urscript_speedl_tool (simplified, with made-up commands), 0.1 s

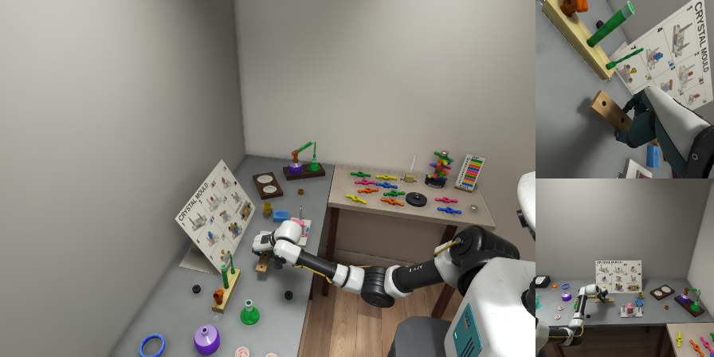R -35 910 813, 10 94 34, -96 0 27, 20, tips 14 23 124, 16 71 125, 6 45 64, -10 42 57, -22 41 52. Base. Camera 974, -2 56 83, 100 3 0

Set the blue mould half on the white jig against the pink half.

speedl(in_tool([0.064, 0.006, 0.109, 0.00, 0.00, 0.00]), a=5)
rq_move(242)
set_thumb([0.000, 0.000, 0.000])
set_index([0.000, 0.000, 0.000])
set_middle([0.000, 0.000, 0.009])
set_ring([0.000, 0.000, 0.000])
set_little([-0.004, -0.004, 0.009])
set_base([0.000, 0.000, 0.00])
